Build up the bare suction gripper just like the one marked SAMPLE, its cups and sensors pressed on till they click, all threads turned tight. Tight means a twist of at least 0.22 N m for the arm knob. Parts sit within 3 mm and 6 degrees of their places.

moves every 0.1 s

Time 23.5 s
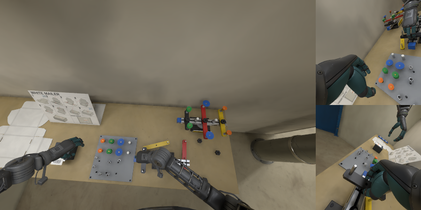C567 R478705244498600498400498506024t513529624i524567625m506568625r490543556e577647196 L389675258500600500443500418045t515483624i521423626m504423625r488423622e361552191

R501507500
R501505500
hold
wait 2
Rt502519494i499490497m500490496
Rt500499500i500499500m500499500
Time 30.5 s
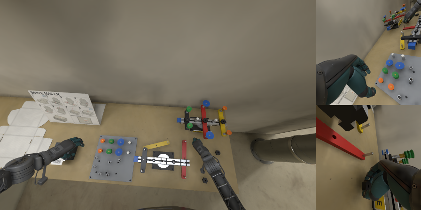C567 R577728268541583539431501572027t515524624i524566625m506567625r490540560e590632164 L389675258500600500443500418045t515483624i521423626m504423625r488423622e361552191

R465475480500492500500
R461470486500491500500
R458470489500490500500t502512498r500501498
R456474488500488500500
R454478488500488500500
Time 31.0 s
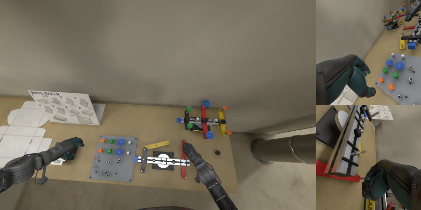C567 R555714260534583545419501559027t515524624i524566625m506567625r490542557e591625157 L389675258500600500443500418045t515483624i521423626m504423625r488423622e361552192

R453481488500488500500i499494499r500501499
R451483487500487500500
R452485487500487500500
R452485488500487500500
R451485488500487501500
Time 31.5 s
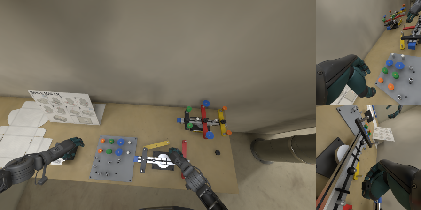C567 R529705254523582552408501539027t516524624i524566626m506567625r490543556e592626158 L389675258500600500443500418045t515483624i521423626m504423625r488423622e361552191

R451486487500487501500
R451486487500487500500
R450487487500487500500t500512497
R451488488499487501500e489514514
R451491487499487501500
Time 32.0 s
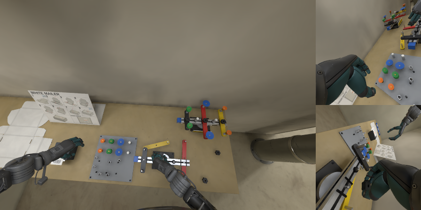C567 R502698247510582556401501516027t515524624i524566626m506567625r490543556e588632164 L389675258500600500443500418045t515483624i521423626m504423625r488423622e361552191

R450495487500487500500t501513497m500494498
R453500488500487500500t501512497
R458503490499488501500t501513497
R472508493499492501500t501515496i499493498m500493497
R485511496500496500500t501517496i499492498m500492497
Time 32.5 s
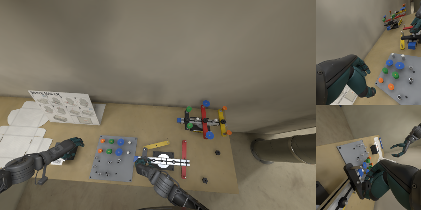C567 R479698242498583556400500496027t515524624i524566626m506567625r490543556e580639173 L389675258500600500443500418045t515483624i521423626m504423625r488423622e361552191

R494508498t501515497i499493498m500493498r500501500
Rt501512497i499494498m500494498
hold
hold
hold
hold
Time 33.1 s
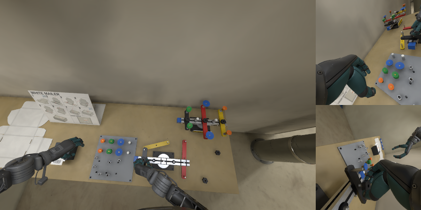C567 R478700242497582556400500494027t515524624i524566625m506567625r490544556e579640173 L389675258500600500443500418045t515483624i521423626m504423625r488423622e361552191

Re508503512
Re515507525
Re518508531
Re516507532
Re515505533
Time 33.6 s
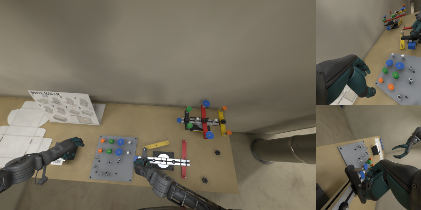C567 R478700241497582557400501495027t515524624i524566625m506567625r490544556e585643185 L389675258500600500443500418045t515483624i521423626m504423625r488423622e361552191

Re513504534
R500500501e511503535
Re510502536
Re508500537
Re506499537
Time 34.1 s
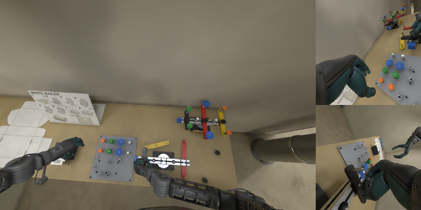C567 R478700241497582557400500495027t515524624i524566625m506567625r490544556e591644203 L389675258500600500443500418045t515483624i521423626m504423625r488423622e361552191

Re505498538
Re503497538
Re501496538
R500500500499500500500e499495535
R500500500497500500500e500496523
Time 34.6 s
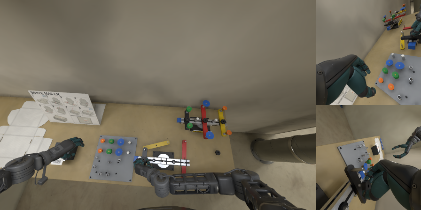C567 R478700241497583556400501494027t515524624i524566625m506567625r490544556e592642223 L389675258500600500443500418045t515483624i521423626m504423625r488423622e361552191

R500500500496500501500
R500501500495500501500
R500501500495500500500
R500502501496500500500
R500503500
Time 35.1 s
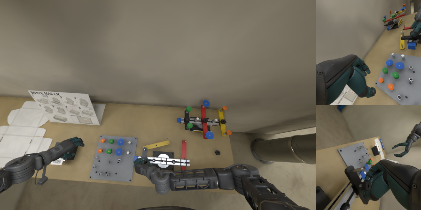C567 R478701241497586550400499495027t515524624i524566625m506567625r490544556e593642226 L389675258500600500443500418045t515483624i521423626m504423625r488423622e361552191

R500505500
R500506500500501500500
R499504500500507500500
R499502500500514500500
R499500500500517500500
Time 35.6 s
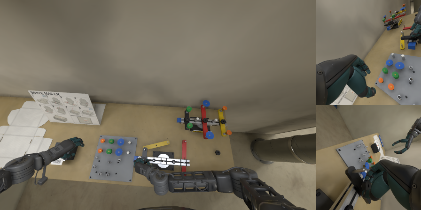C567 R478703241500587549400499501027t515525624i524566625m507568625r490544556e590643221 L389675258500600500443500418045t515483624i521423626m504423625r488423622e361552191

R499500501500518500500
R499500501500518500500
R499500501500518500500t503512498i499494499m499493498
R499501501500517500500t503513497e483505483
R499501501500517500500t502512498
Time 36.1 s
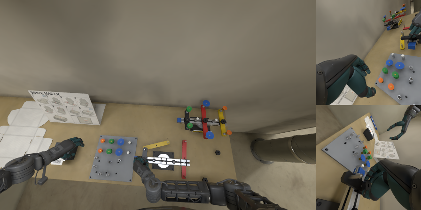C567 R478703241515587546406499533027t515525624i524566626m506568625r490544556e582647210 L389675258500600500443500418045t515483624i521423626m504423625r488423622e361552192

R499501501501517500500
R499501501500518500500t502514496i499493498m500492497
R499501501500518500500t502515496i499492498e480503493
R499501501500517500500t503517496m500491497
R499500501500517500500t503517496
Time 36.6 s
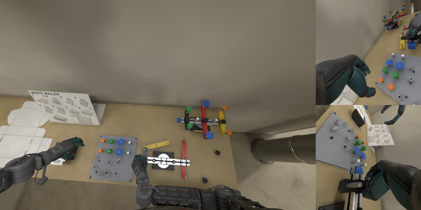C567 R477703242530587538423499564027t515525624i524566626m506567625r490544556e572648204 L389675258500600500443500418045t515483624i521423626m504423625r488423622e361552191

R499500501500516500500
R499498501500509499500
R500496500500503500500t502515496
Rt501511497i499494498m499493497
R500497500501500500500t501513497i499493498m499492497
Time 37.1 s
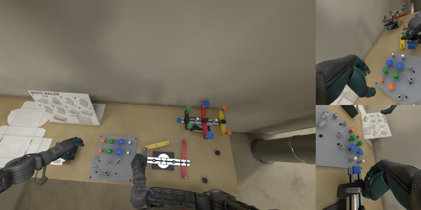C567 R477702242536587533433499575027t517526624i525567626m506568626r490544556e567649200 L389675258500600500443500418045t515483624i521423626m504423625r488423622e361552191

Rt500514497i498491498m499491497
Rt500516496m500490497
hold
Ri498490497m500490496
Rt500511497i499493498m500493497
R500499500t500503499i500498499m500498499
R500500500t500499500i500502500m500502500
Rt500497500i500504500m500504500
R500500500499500501500t500495500i500507500m500505500
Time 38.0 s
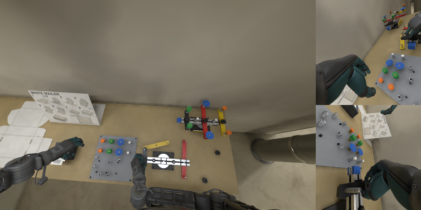C567 R477702242536587534433499574031t517523624i525569626m506570626r490544556e567649201 L389675258500600500443500418045t515483624i521423626m504423625r488423622e361552191

R500500501497500502500t499492500i499509500m500507500r500498504
R501500501495499504500t498495500i499505500m500504500r500499505
R501500501495499505500t498498500r500499505
R502500501495499506500r500499505
R501500501494499506500r500499505
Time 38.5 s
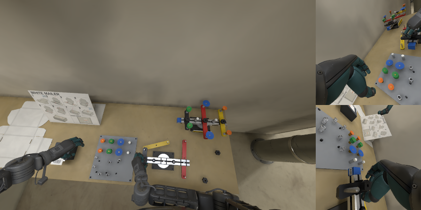C567 R477702242529592527432499574043t515518624i524576626m506575626r490542562e571648201 L389675258500600500443500418045t515483624i521423626m504423625r488423622e361552191

R501500502494499505500r500498504
R500499502494499505500
R501499502495499506500
R501500501495498506500
R501500501495498506500
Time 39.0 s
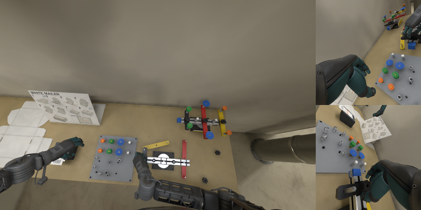C567 R477702242519597518431500572043t515518624i524576626m506575626r490540566e576648202 L389675258500600500443500418045t515483624i521423626m504423625r488423622e361552191

R500499502494499506500
R501500502494499505500e509498507
R501500502494499505500
R501500502495499505500
R501500501495499506500
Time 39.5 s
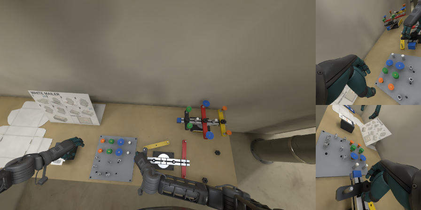C567 R477702243509599508429500571043t515518624i524576626m506575626r490540566e580647205 L389675258500600500443500418045t515483624i521423626m504423625r488423622e361553191

R501500501494499506500
R501500502494499505500
R499500502495499505500
R491500500
R484500500t500501500
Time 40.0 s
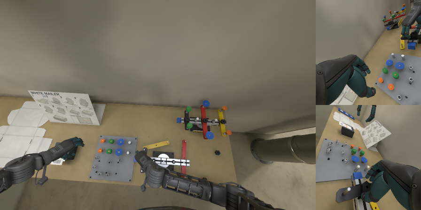C567 R476703243500600500428500570044t514516624i524576626m506575626r490540566e583647206 L389675258500600500443500418045t515483624i521423626m504423625r488423622e361552191

R480500502
R483499507t501506500
R488499512t501509499
R493499517t499511499
R499499519t496511499
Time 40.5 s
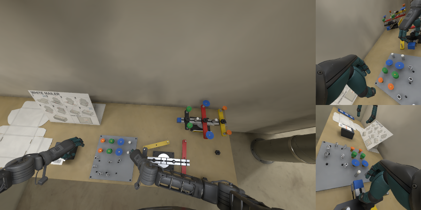C567 R468702246499600499428500570045t521516625i524576626m506575626r490540566e575648209 L389675258500600500443500418045t515483624i521423626m504423625r488423622e361552192

R506500518t493508499
R513501515t491505499
R517501509t491499500
R517501500t494496500
R514501494t497493501e515498499
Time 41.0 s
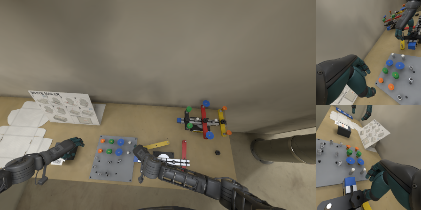C567 R473702252500600500428500570034t513527623i524576626m506575626r490540566e580647211 L389675258500600500443500418045t515483624i521423626m504423625r488423622e361553191

R511502489t499492501
R507501486t502491501
R501501483t503491501
R494500483t506492501
R488500487t508495501
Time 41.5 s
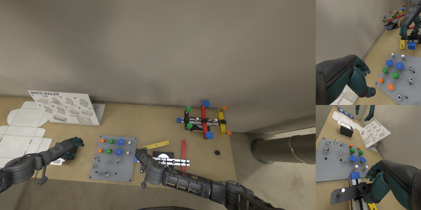C567 R476702245500600500428500569045t508515624i524576626m506575626r490540566e583647207 L389675258500600500443500418045t515483624i521423626m504423625r488423622e361552191

R484500492t509499501
R483499500t508503501
R484499505t506507501
R487499512t504509500
R493499516t500510500
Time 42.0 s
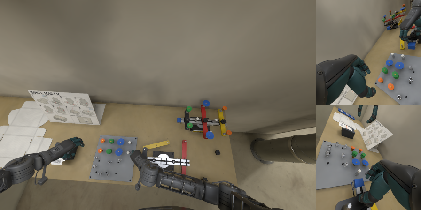C567 R469703245500600499428500570050t520511625i524576626m506575626r490540566e576648208 L389675258500600500443500418045t515483624i521423626m504423625r488423622e361552192

R500499518t498511499
R506499517t494509499
R513500514t492506499
R517501509t490500500
R518502501t490496500
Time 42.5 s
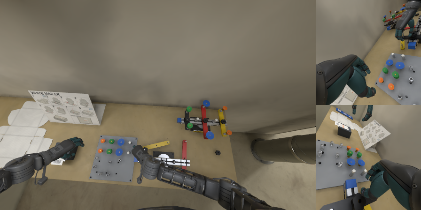C567 R472702252499600500428500570032t520529623i524576626m506575626r490540566e578648211 L389675258500600500443500418045t515483624i521423626m504423625r488423622e361552191

R516503494t491491501
R512503487t494488501e513497496
R507502484t498486502
R500501483t502487502
R493501484t504490501
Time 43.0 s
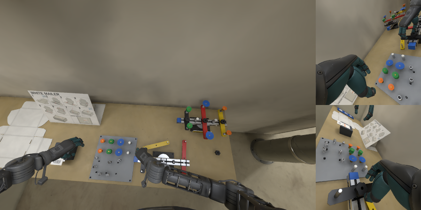C567 R477703247500600500428500569043t507517624i524576626m506575626r490540566e583647208 L389675258500600500443500418045t515483624i521423626m504423625r488423622e361552191

R487500488t507495501
R485499494t507499501
R485500501t506503500
R485500506t506507500
R489499512t504510500
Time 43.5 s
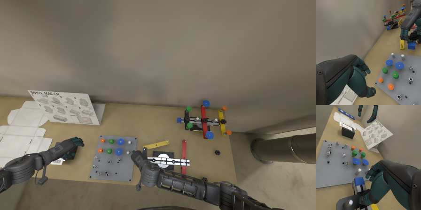C567 R470703244500600499428500569053t516508625i524576626m506575626r490540566e577648207 L389675258500600500443500418045t515483624i521423626m504423625r488423622e361552192

R493499515t501512500
R498499512t498513499
Rt495511499
R502500503t492508499
Rt491505499
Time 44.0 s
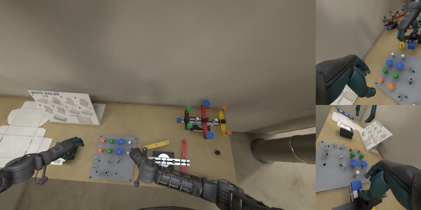C567 R468703247499600499428500570039t521522624i524576626m506575626r490540566e575648209 L389675258500600500443500418045t515483624i521423626m504423625r488423622e361552192

Rt491502499
R504500506t492499499
R507500511t492497500
R511500513t493495500
R516502509t494492501
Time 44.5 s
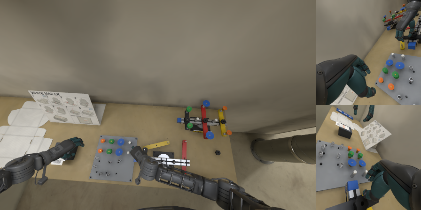C567 R470702251499600500428500570035t513526623i524576626m506575626r490540566e576648211 L389675258500600500443500418045t515483624i521423626m504423625r488423622e361552191

R517502501t497491501
R515501495t500491501
R510501494t502492501
R504500496t504493501
Rt505495501
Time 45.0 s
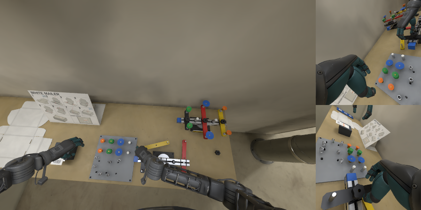C567 R476703250500600500428500569043t509517624i524576626m506575626r490540566e582647210 L389675258500600500443500418045t515483624i521423626m504423625r488423622e361552191

Rt506497501
R500500499t506499501
Rt506500500
Rt507500500
R500500495t507500500
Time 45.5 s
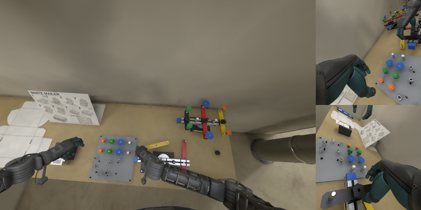C567 R477703250500600500428500569044t512516624i524576626m506575626r490540566e582647210 L389675258500600500443500418045t515483624i521423626m504423625r488423622e361552191

R502500489t507500500
R500500484t507501500
R495500483t507501500
R489500487t507502500
R485500492t506504500e489503499
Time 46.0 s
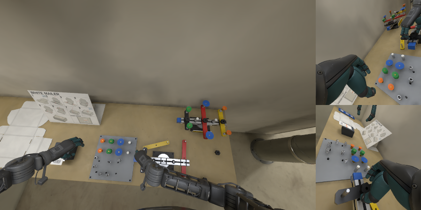C567 R475703244500600500428500569047t517513624i524576626m506575626r490540566e582647206 L389675258500600500443500418045t515483624i521423626m504423625r488423622e361552192

R483499498t505506500e486503503
R484499505t502507500
R488499510t499507500
R493500515t497505500
R499500517t495505500
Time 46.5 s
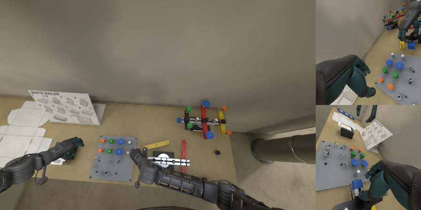C567 R469703247499600499428500570042t523519625i524576626m506575626r490540566e576648209 L389675258500600500443500418045t515483624i521423626m504423625r488423622e361552192

R505500517t493504499
R512500514t491502499
R517501510t489498500
R519502502t490494500
R517502495t492491501
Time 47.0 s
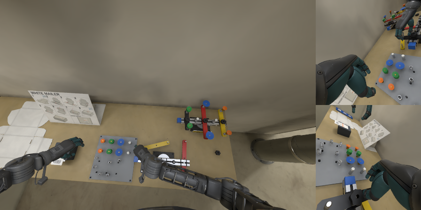C567 R475703252500600500428500570035t512526623i524576626m506575626r490540566e579647211 L389675258500600500443500418045t515483624i521423626m504423625r488423622e361552191

R512502493t496491501
Rt500491501
R501500499t502494501
Rt504499500
Rt504502500
Rt504503500
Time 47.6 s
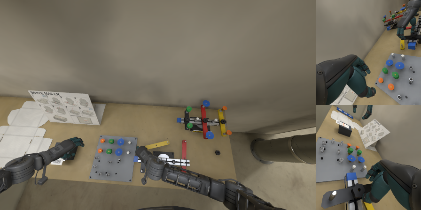C567 R477703250500600500428500570044t512517624i524576626m506575626r490540566e582647209 L389675258500600500443500418045t515483624i521423626m504423625r488423622e361552191

Rt504502500
R500500496t504502500
R501500490t505503500
R499501485
R495501483t506501500
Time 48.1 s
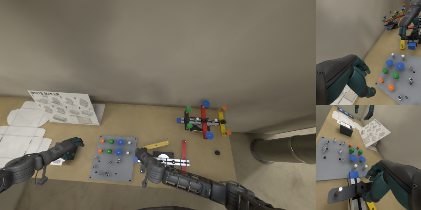C567 R478703248500600500428500569042t511519624i524576626m506575626r490540566e583647207 L389675258500600500443500418045t515483624i521423626m504423625r488423622e361552191

R489500485t507501500
R485499490t508503500
R483499497t508505500
R484500504t505507500
R487499510t502508500e488502510
